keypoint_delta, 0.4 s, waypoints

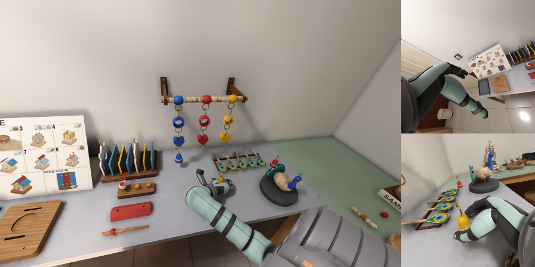R 134 575 449, 9 55 83, 99 0 -10, 47, tips 13 9 105, 18 67 105, 3 69 106. L -376 -34 34, 0 100 0, 66 0 -75, 81, tips 13 10 103, 18 -89 104, 3 -89 105. Base. Head -41 31. Camera 600, 4 58 81, 100 -7 0

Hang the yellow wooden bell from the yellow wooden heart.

R501503503526501497472501502t500516500i500488500m500486500 L500500499500500500500500500 B500500500 E501500
